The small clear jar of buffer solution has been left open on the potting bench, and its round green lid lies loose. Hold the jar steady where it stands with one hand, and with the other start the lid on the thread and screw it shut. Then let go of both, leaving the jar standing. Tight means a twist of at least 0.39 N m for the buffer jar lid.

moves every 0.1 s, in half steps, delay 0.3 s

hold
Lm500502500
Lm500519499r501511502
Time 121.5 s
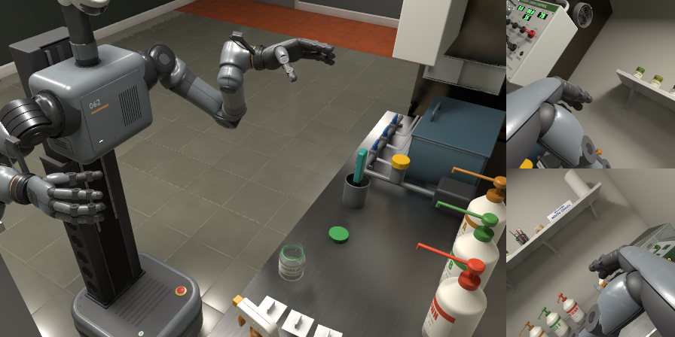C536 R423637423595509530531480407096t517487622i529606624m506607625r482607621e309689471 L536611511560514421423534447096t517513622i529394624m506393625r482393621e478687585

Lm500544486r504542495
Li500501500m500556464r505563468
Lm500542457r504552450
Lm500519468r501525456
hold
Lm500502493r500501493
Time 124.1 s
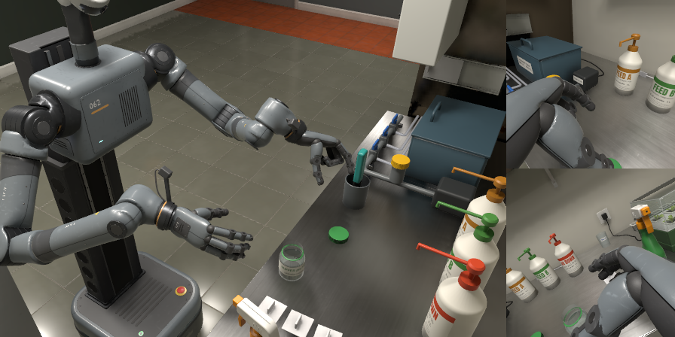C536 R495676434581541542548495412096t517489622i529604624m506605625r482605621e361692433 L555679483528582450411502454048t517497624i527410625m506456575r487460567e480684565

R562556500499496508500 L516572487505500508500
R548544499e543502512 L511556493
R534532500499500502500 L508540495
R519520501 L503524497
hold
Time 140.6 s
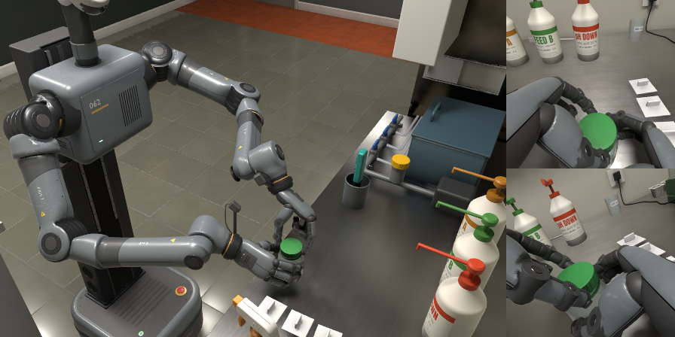C536 R524706439575550544551500414056t517511624i527583625m506583624r485579621e386694440 L526697442476586455408494538031t517488624i526424625m506456567r487460559e492660561

L504500495500552500500
L501500498500530500500
L500500500t500483498m500499499r500499499
hold
hold
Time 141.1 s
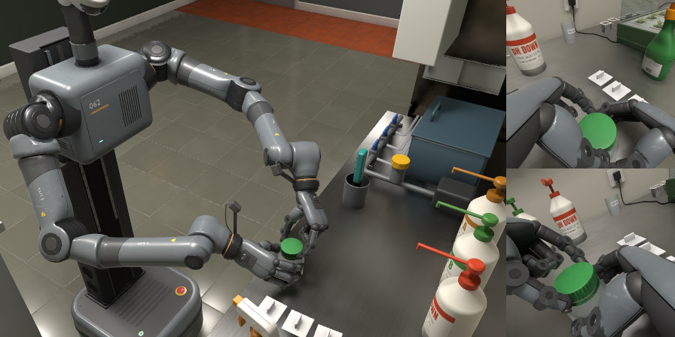C536 R524706439575550544551500414056t517511624i527583625m506583624r485579621e387694440 L527697441457586472437494577031t517487623i526424625m506456563r487458557e492655555

Lt501491500i499509499
L500500500500496500500t501500500i500501500m500501500r500501501
Ri499482497m500489498r499497500 L499500502500488500500t500501500i500499500
L499500504500478500500t500501500i500499500
L496502505500458500500t500502500i500499500
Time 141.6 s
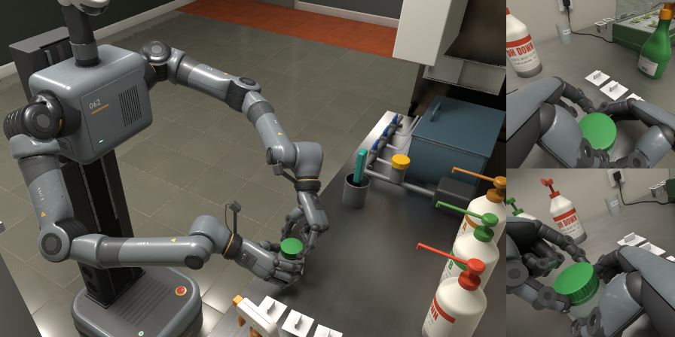C536 R524706439575550544551500414056t517511624i527583625m506583624r485579621e387694440 L527697441458586471436494577033t516488624i526423625m506455563r486458557e492655555

L493502506500442500500t500503500i500498500
L492500505500434500500t501504500i501493500m500500505r500501503
L490500503500432500500m500501508r500501505
L491498501498432499500t500501500i500496500m500500509r500501506
L491500501498432499500m500500506r500501506
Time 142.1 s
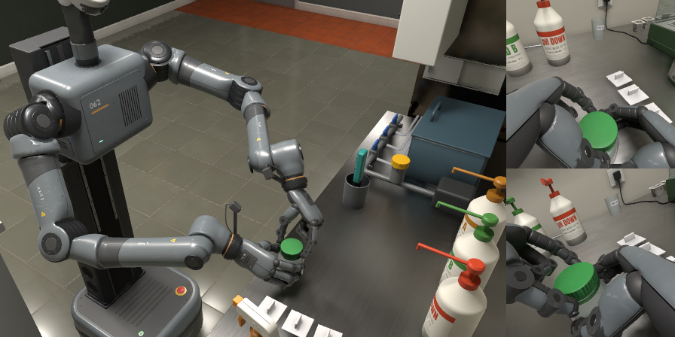C536 R524706439575550544551500414056t517511624i527583624m506583624r485579621e387694440 L526697443473586457410494544038t516491624i527418625m506456564r487459558e492658562

L494500500498432499500m500500504r500500504e483510455
L493500497500434500500i500501500
L493500497500442500500m500500502r500500501
L493500497500452500500
L496500499502472501500
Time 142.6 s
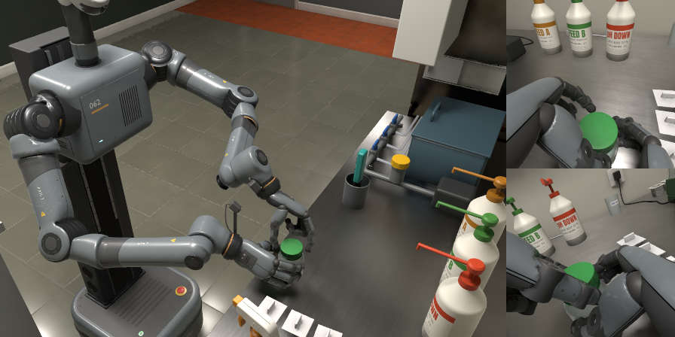C536 R524706439575550544551500414056t517511624i527583624m506583624r485579621e386693440 L525697443505586449402494481040t516493623i527414625m506457574r487460566e488663553

L500500500502490501500
hold
hold
Lt501498500i500502500
L501500498500502500500t500496500i499504500
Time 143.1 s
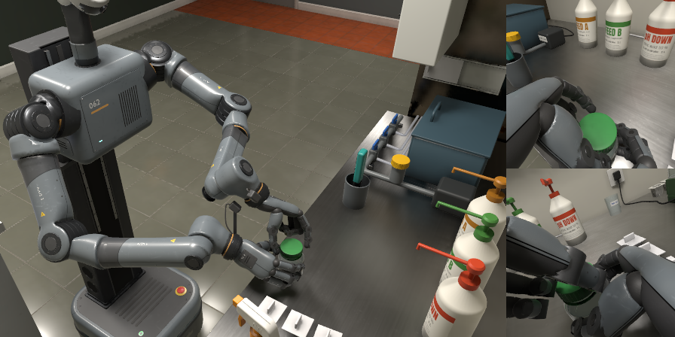C536 R524706439575550544551500414056t517511624i527583624m506583624r485579621e387693440 L525697442516586452409494459040t516493623i527415625m506457575r487460566e484663545

hold
Lt500497500i500505500
Lt500497500i499505500
Lt500502500i499505500
L500500500500502500500t500502500i499505500
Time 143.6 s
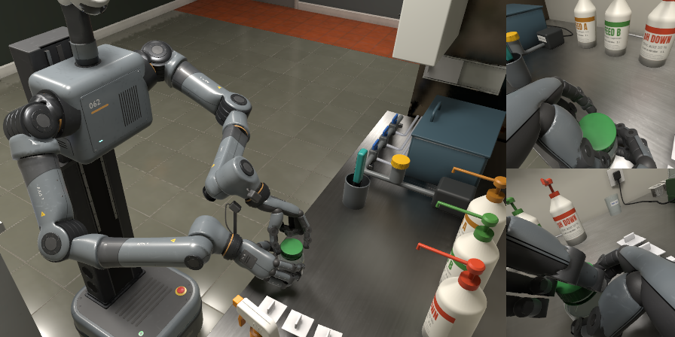C536 R524706439575550544551500414056t517511624i527583624m506583624r485579621e387693440 L525697442516586451409494460035t517490623i527419625m506457575r487460566e484663545

Lt501496500i500504499
L499500502500506500500t501488499i499510498m500500497r500500498
L502500501500512500500t501482499i499515497r500500497
L506500502500534500500t501483498i499516496m500500497e520494537
L507500503500558500500t501482498i499518496m500500497r500500497
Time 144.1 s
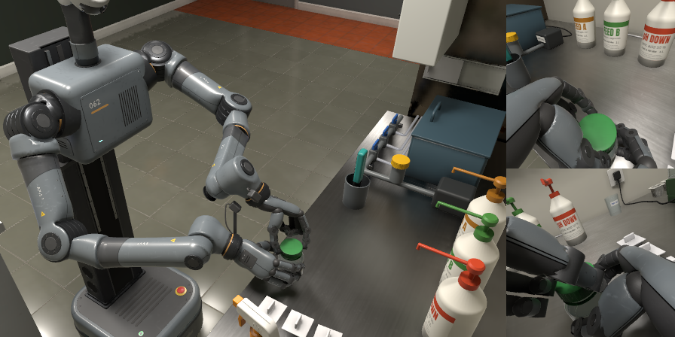C536 R524706439575550544551500414056t517511624i527583624m506583624r485579621e386693440 L525697442515586451408494462032t517489624i526424625m506457574r487460566e485663546

L509500504500568500500m500500497r500500497
L510500502500572500500t501482498m500500497
L509502499500572500500m500500497r500500497e519480541
Ri499482498r499497500 L508502496500572500500e516470525
L508502496500570500500m500500497r500499497
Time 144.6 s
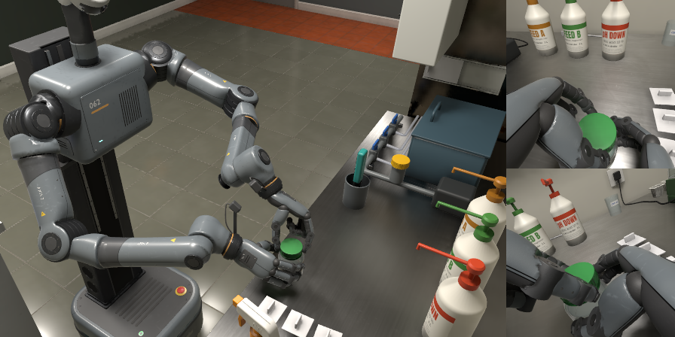C536 R524706440575550544551500414056t517511624i527583624m506583624r485579621e386693440 L526697442489586450401494512031t517488624i526425625m506456569r487460561e490662559

L510502497500568500500
L508502496500562500500m500500497
Ri499482498r499497500 L506500496500552500500m500499498r500499499
Ri499482498r499497500 L503500497500530500500
Ri499482498r499497500
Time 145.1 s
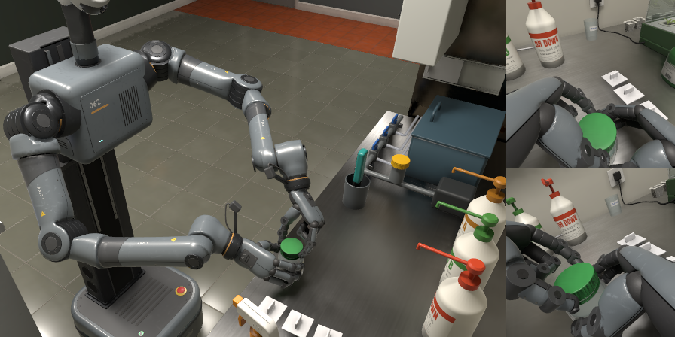C536 R524706440575550544551499414056t517511624i527583624m506583624r485579621e387694440 L527697442461586467427494568031t517488624i526424625m506456565r487459558e493654559

Ri499482498r499497500
Ri499482498r499497500
Rt504534492i499482498r499497500 Lt500487499i499513498r500499499
Ri499482498r499497500 L499500502t500495500i500504500r500499500
Ri499482498r499497500 L499500502500496500500t500501500i500499500r500501500
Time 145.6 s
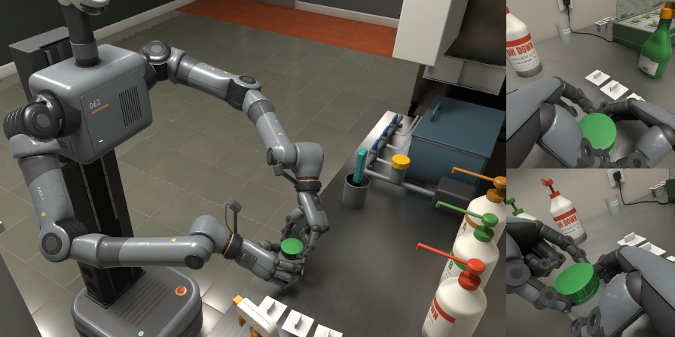C536 R524706440575550544551500414056t517511624i527583624m506583624r485579621e387694440 L527697441457586472437494577031t517488624i526424625m506455564r487458557e492653555

Ri499482498r499497500 L499500504500488500500t500502500r500501501
Ri499481498r499497500 L499502504500478500500t500503500i500499500
Ri499481498r499497500 L496502505500458500500t500503500i500499500e501526530
Ri499481498r499497500 L493500506500438500500t500505500i501494500m500500502r500500501
Rt502533493i499481498r499497500 L492498505498430499500t500503500i501493500m500501506r500501505
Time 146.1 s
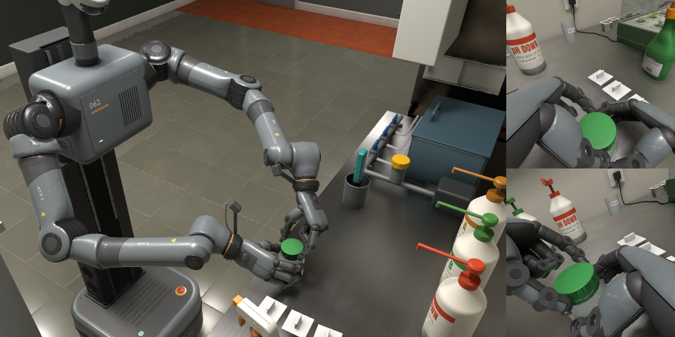C536 R524706439575550544551500414056t518511623i527584625m506583624r485579621e387693440 L527697442460586468430494571035t517489624i526421625m506455564r487458557e493654558

Ri499481498r499497500 L489498502498430499500t500501500m500501507r500501505
Ri499481498r499497500 L489500500498428499500i500499500m500501507r500501506
Ri499481498r499496500 L490500498498428499500m500500505r500500505
Ri499481498r499496500 L490500498500430500500
Ri499481498r499496500 L490500498500430500500m500499502r500500502
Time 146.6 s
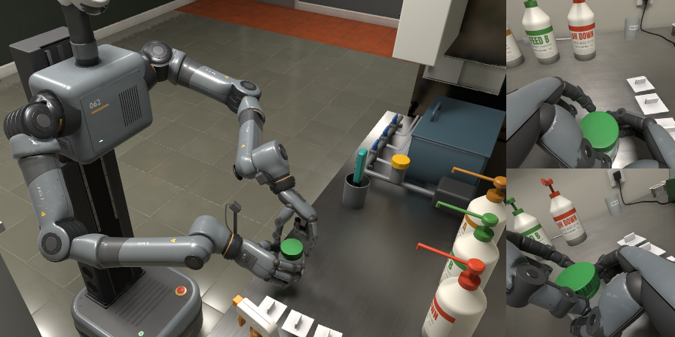C536 R524706439575550544551500414056t518512624i527584625m506583624r485579621e387693440 L526697443487586450401494516041t517493624i527414625m506457571r487459563e491662560

Ri500481498r499496500 L490500498500436500500e473498434
Ri500481498r499496500 L493502497502448501500
Ri500481498r499496500 L496500499502470501500
Ri500481498r499496500 L498500499
Rt501533493i500481498r499496499 L500500500
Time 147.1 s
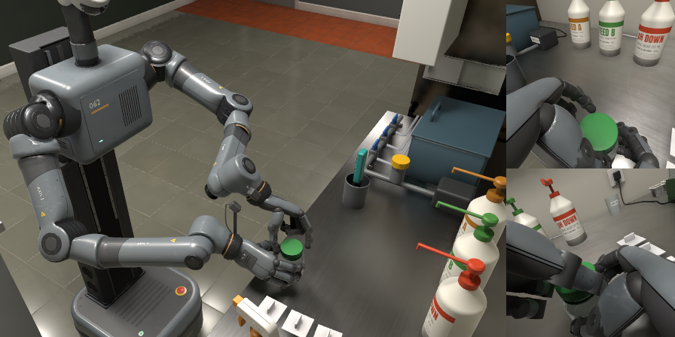C536 R524706439575550544551500414056t518512624i527584625m506583624r485579621e387693440 L525697442518586452410494457041t517493624i527415625m506456574r487460566e484664545

Ri500481498r499496499
Ri500481498r499496499 Lt500499500i500502500
Ri500481498r499497500 Lt500497500i500505500
Ri500481498r499497500
Ri500481498r499497500 Lt500497500i500505500
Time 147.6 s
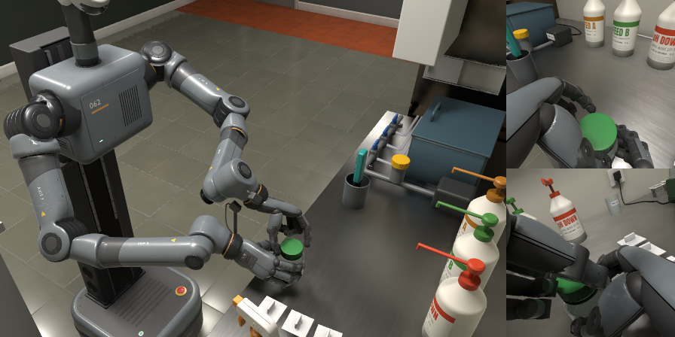C536 R524706439575550544551500414056t517512624i527584625m506583624r485579621e387693440 L525697442520586453412494453040t517492624i527416625m506456575r487460566e483664543

Ri500481498r499496500 L500500500500502500500t500497500i500505500
Ri500481498r499496500 Li500505500
Ri500481498r499496500 Lt500497500i500505500
Ri500481498r499496500 Lt500490499i499511498m500500499r500500499
Ri500481498r499496500 L500500500500502500500t501478497i498522495m500500497r500500497
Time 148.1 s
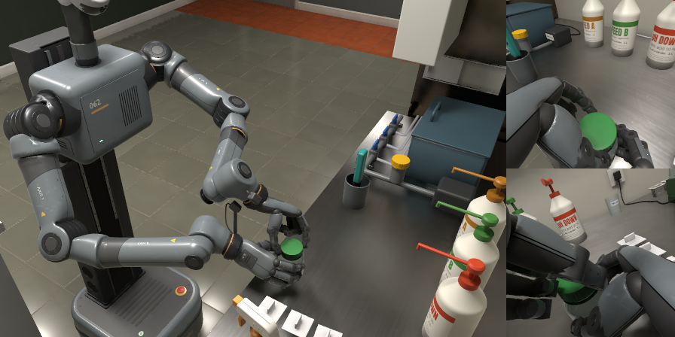C536 R524706439575550544551500414056t517512623i527584625m506583624r485579621e387693440 L524697442519586453411494454034t517489624i526422625m506456575r487460566e483664543

Ri500482498r499496499 L500500500500506500500t503467493i498531490
Ri500482498r499496499 L502500501500512500500t503468493m500500497r500500497
Ri500482498r499496499 L504500501500528500500t504466492i497533489m500500497r500500497
Ri500482498r499497500 L506500502500546500500m500500497
Ri500482498r499497500 L507500503500554500500m500500497r500500497
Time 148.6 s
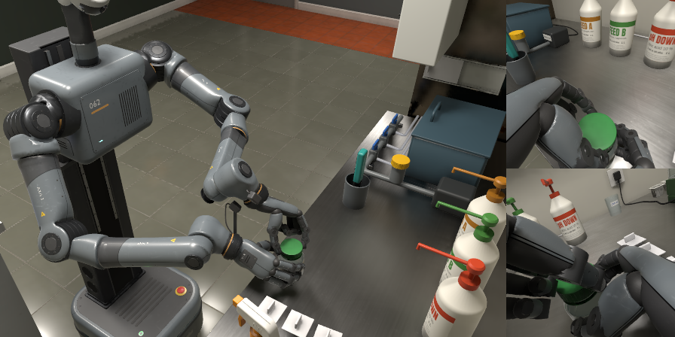C536 R524706439575550544551500414056t517511624i527584625m506583624r485579621e386694440 L525697442517586452409494458030t516487623i526425625m506456572r487460563e484664545

Ri500482498r499497500 L508500501500554500500e523490552
Ri500482498r499496500 L506500500500548500500m500500497r500499497
Ri500482498r499496500 L506500500500542500500
Ri500482498r499496500 L506500500500538500500
Ri500482498r499496500 L506502500500536500500m500500497r500499498
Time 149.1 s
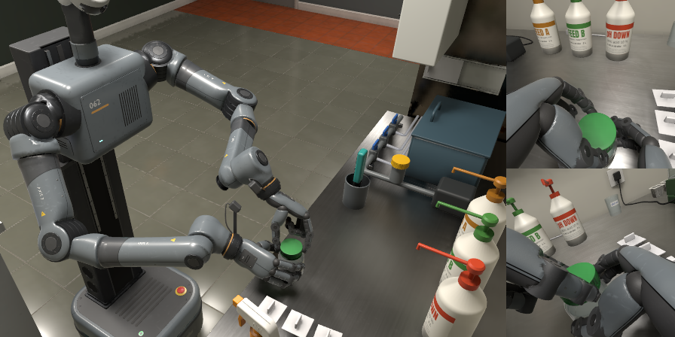C536 R524706439575550544551500414056t517511624i527583625m506583624r485579621e386694440 L525697442492586450400494506030t515486624i526424625m506456567r487459559e489663557

Ri500482498r499496500 L506502500500536500500
Ri500482498r499496500 L506502502500536500500
Ri500482498r499496500 L506500500500538500500
Ri500482498r499496500 L506500500500538500500e507480505
Ri500482498m500489499r499496500 L504500500498532499500
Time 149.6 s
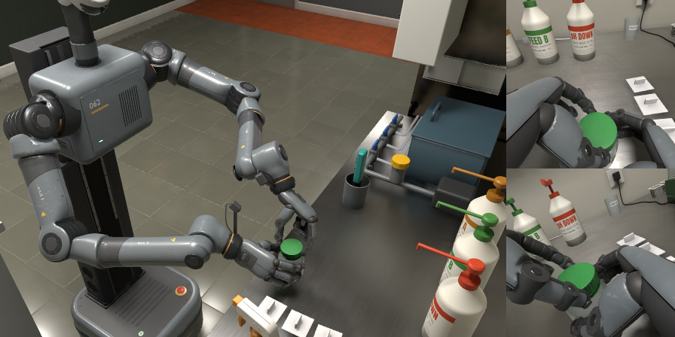C536 R524706439575550543550500413056t517511624i527583625m506583624r485579621e387694441 L526698442477586454407494535030t519487624i526424625m506456563r487458556e491661561

Ri500482498r499497500 L502498501498526499500
Rt500534492i500482498m500490499r499498500 L502498501500516500500t497466491m500499500r500499500
Ri500483498r499499500
Ri500483498r499499500
Rt499534492i500483498r499498500 L499498502
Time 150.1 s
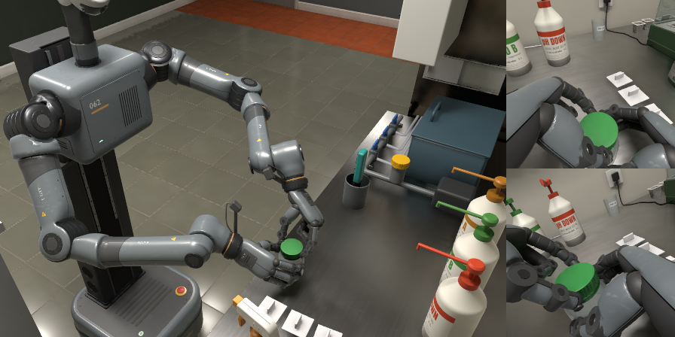C536 R524706439575550542549500413056t519511624i527583625m506582624r485578621e387694441 L527698442467586460417494556030t521487624i526425625m506456563r486458556e492657561

Ri500483498r499497500 L499498502500506500500
Ri500483498r499497500 L502498501500516500500
Ri500483498r499497500 L503498499500526500500t496466491
Ri500483498r499498500 L503498499500528500500
Rt498535492i500483498r499498500 L502498501500522500500
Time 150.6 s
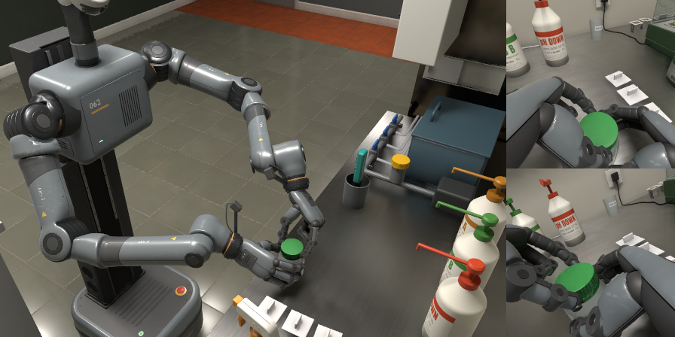C536 R524706439575550542549499413056t519511624i527583625m506582624r485578621e387694441 L527698442466586462419494559031t521487624i526425625m506455563r486457556e492657561

Ri500483498r499498500 L502498501500514500500
Ri500483498r499498500 Lt495466491
Ri500483498r499497500 L499498502
Ri500483498r499497500 L499498502501506498500
Ri500483498r499497500
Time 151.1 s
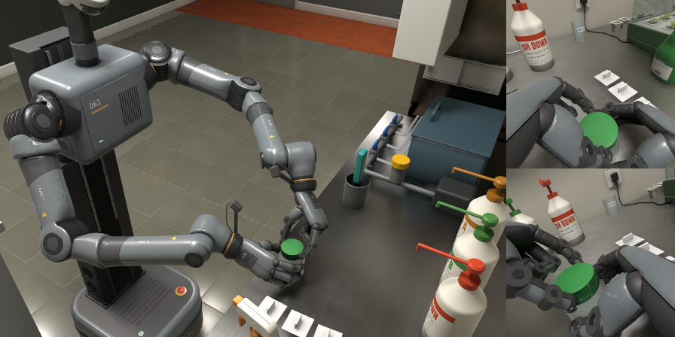C536 R524706439575550542549500413056t518511624i527583625m506582624r485578621e387694441 L527698442461586467428494569031t520487624i526425625m506455563r486457556e492656558

Ri500483498r499497500
Rt498526495i500487499m500493499r499498500 L501498503500504500500t497474495i498525493
Rt499509499i500496500m500497500r500499500 L501498503500498500500t498491499i499509499
Rt500499500i500501500m500501500r500501500 L499498502500494500500t500501500i500499500
Rt500499500i500501500r500502500 L499496504500494500500t500501500e504494508
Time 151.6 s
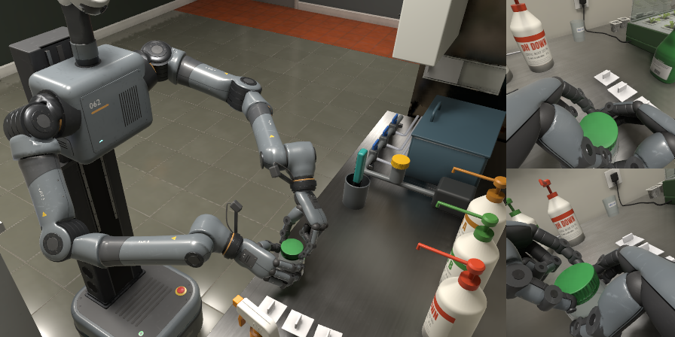C536 R524706439576550542549500413056t518510624i527583625m506583624r485578621e387694441 L527698442461586467427494569031t520487624i526424625m506455563r486457556e492656558

R497500501502498501500t500499500i500502500m500502500r500503500 L497496501498494499500t500501500i500498500e504496508
Rt500499500i500502500m500503500r500503500 L498494499498496499500t500501500i500498500e502496505
R500498500501500498500t500495500i501506500m500506500r499507500 L499492502500498500500t500504500i501495500m500501502r500501502
Rt499490499i501510500m500510500r499512500 L499482502t498509499i501490500m500501505r500501505
Rt499487500i501514500m500514500r499516500 L499470504t498512499i501486500m500500506r500501505
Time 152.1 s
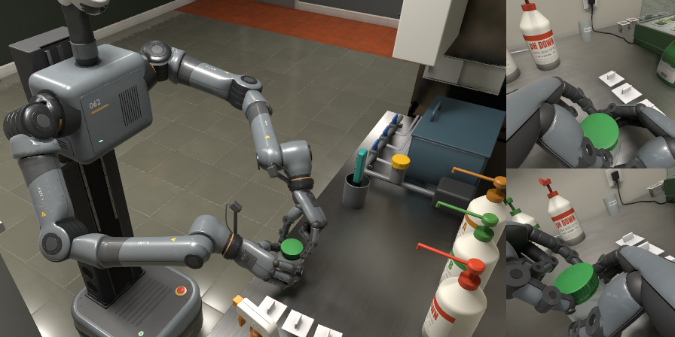C536 R524707439575550543550500413061t518507624i527585625m506585624r484581621e386694441 L527697442464586464423495564035t520490624i526422625m506455563r486457556e493655560

R494494498t499486499i501515499m500516500r498517500 L498448512500498500500t498513500i501485500m500500506r500501505
R487484495i501509499m500511500r499512500 L497432525500494500500m500500506r500501505
R476462489i500502500m500504500e484502492 L494428538500488500500t499504500m500501505r500501504
R469440486500502500500t500499500 L492432548500482500500r500501503
R466428487500504500500i500499500 L492438557499480502500t500499500
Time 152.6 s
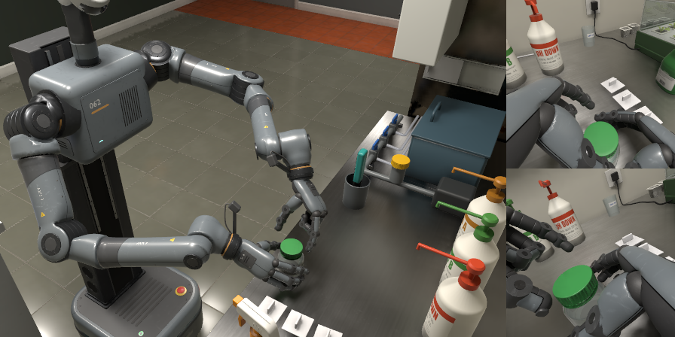C536 R522705438575550543550500413096t517490623i529604624m506604625r482602621e385694440 L527686445465586463422495562060t517506624i528403625m506456571r487459563e495651564

R471426491500508500500 L492446561501480503500m500500501
R473428498500512500500 L495456560502482501500e502476556
R473426505500512500500 L494464555500486500500e500478551
R470432512500512500500 L494474545500490500500e499486538
R468440518500514500500 L496482533502494501500e498490527
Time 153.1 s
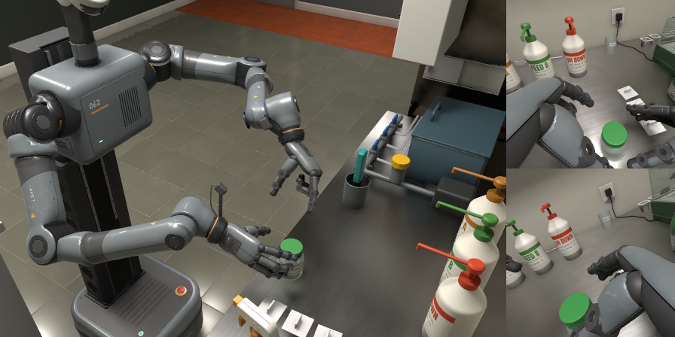C536 R513684436578550537543500410096t517490623i528599626m506604625r482604621e381693437 L526669461473586457411495545060t517506624i528402625m506456575r487460566e497645580

R469460520500512500500 L498492516e499496515
R473476520500508500500 Le500496506
R485490511 L501500498500500500500
hold
hold
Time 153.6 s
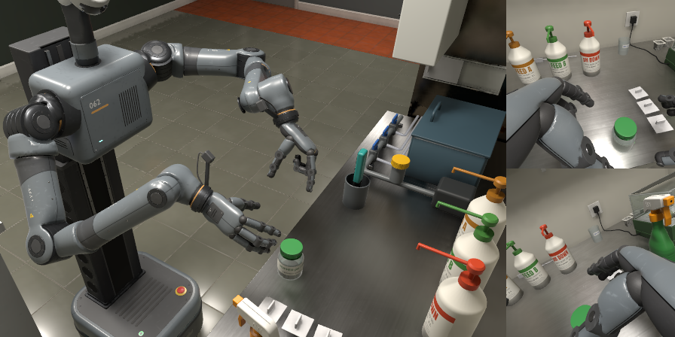C536 R506673440582550530534500406096t517490623i528599626m506604625r482604621e380694438 L525665467474586456409494542060t517506624i528402625m506456575r487460566e496643586

hold
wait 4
R499500502500502500500
hold
hold
hold
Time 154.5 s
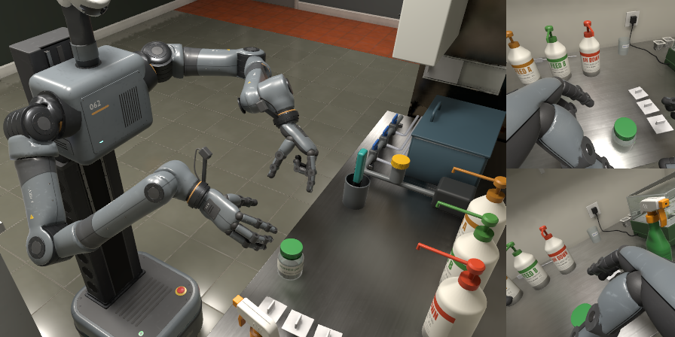C536 R505673440582550529533500406096t517490623i528599626m506604625r482604621e380694438 L525665467475586456409494542060t517506624i528402625m506456575r487460566e496643586

hold
hold
hold
hold
hold
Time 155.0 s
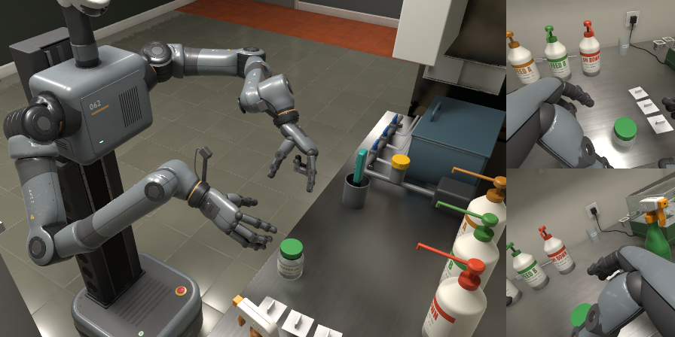C536 R505673440582550529533500406096t517490623i528599626m506604625r482604621e380695438 L525665467475586456409494542060t517506624i528402625m506456575r487460566e496643586

hold
hold
hold
hold
hold
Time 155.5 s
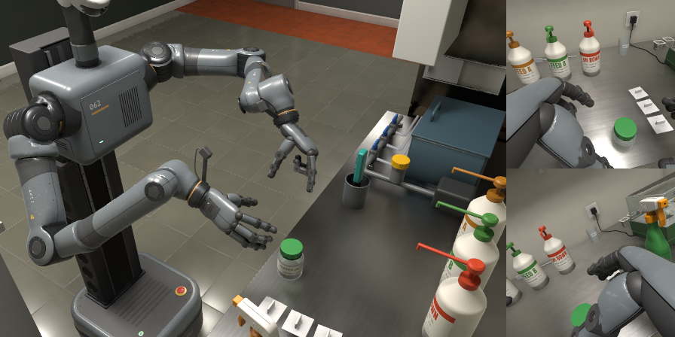C536 R505673440582550529533500406096t517490623i528599626m506604625r482604621e380695438 L525665467475586456409494542060t517506624i528402625m506456575r487460566e496643586

done
